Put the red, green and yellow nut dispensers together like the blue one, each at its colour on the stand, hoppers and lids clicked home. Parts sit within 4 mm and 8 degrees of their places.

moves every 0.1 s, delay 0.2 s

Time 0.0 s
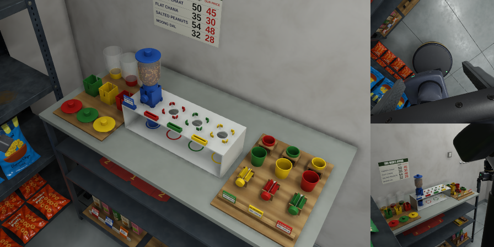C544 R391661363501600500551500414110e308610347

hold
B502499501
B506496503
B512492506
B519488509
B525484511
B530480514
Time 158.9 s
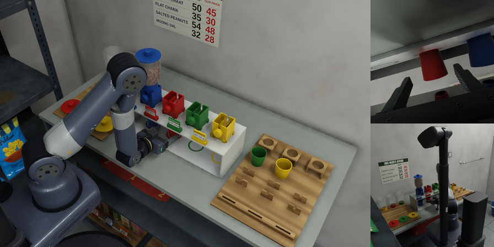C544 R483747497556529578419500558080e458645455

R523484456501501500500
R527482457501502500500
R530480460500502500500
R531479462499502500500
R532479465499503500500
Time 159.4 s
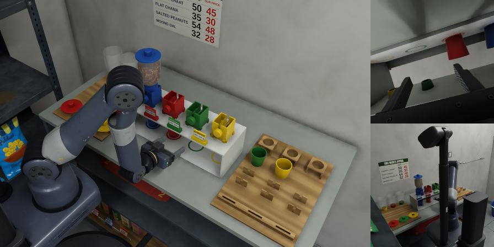C544 R492740475557528577420499559080e459639430

R536478467500503500500
R538479470500502500500
R540480472500502500500
R543481476500503500500
R546483480500503500500
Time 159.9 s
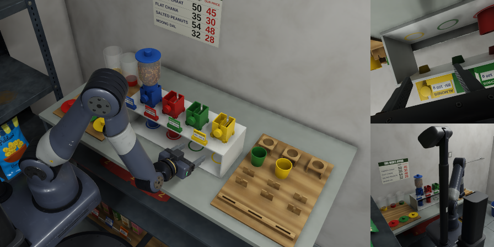C544 R510729456560529575422499562080e451631416

R550486485500503500500
R552489488
R551493494500503499500
R552497498
R551501503500503500500
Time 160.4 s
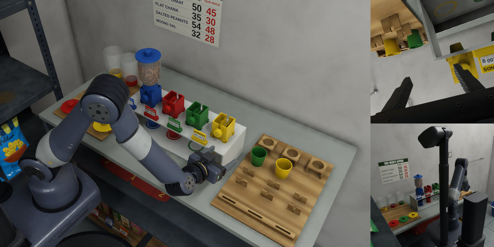C544 R536720446563529572424499566080e453633412

R552505507
R551509511500503500500
R550512513
R548515515499503500500
R547519517
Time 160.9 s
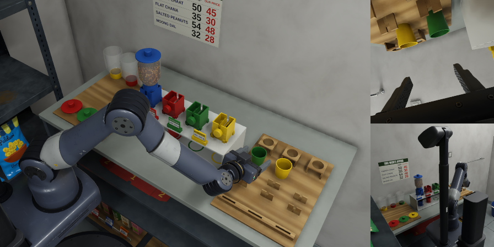C544 R565722447566529570427499569080e465646414

R540522518500502499500
R533524516
R523523512
R512520508
R503512504
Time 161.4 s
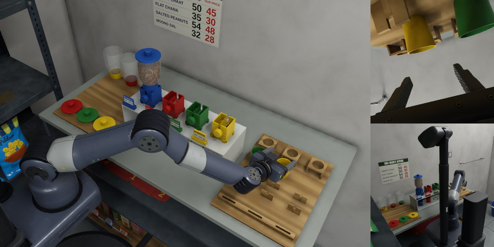C544 R588732455568529567430500571080e478668419

hold
hold
hold
R499499500
R499500500
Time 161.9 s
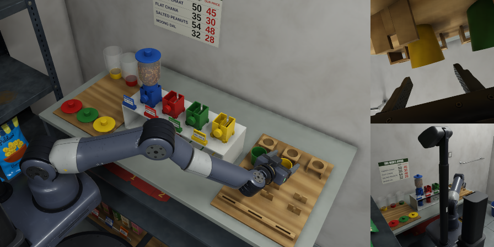C544 R592738457568529567430500571080e480675420

R498504500
R498509500
R498513500
R498515500500501500500
R498513500
R499510501
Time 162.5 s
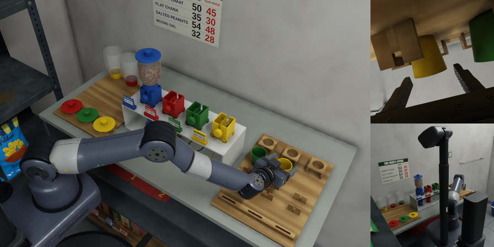C544 R591742457568529567430500571080e481677420

hold
R499500500
hold
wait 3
R498498500
hold
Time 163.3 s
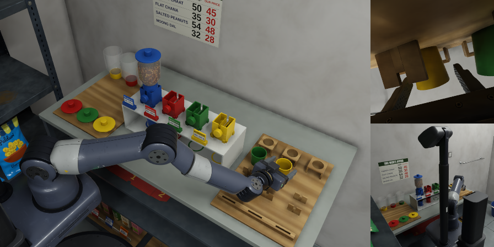C544 R591746457569529567430500572080e482680420

hold
R499499500500500500471
hold
hold
hold
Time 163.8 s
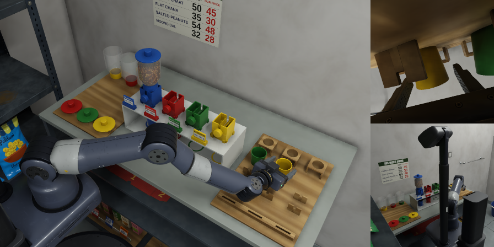C544 R591746457569529567430500572073e482680420

hold
hold
hold
R499493500
R499486500
R494477498
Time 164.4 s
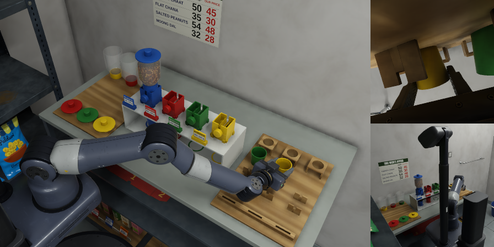C544 R591746457569529567430500572056e482680420

R488473495
R478471489
R467472483
R459474478
R455479476
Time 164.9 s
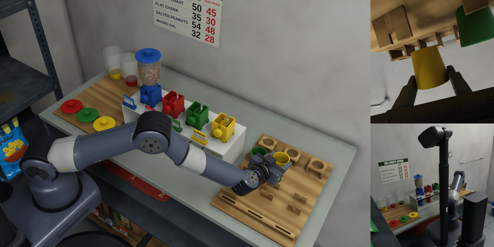C544 R585733453569529566431500572056e478667419

R453484476500500500500
R450487476
R449492479500500500500
R448497482
R448503489500500500500
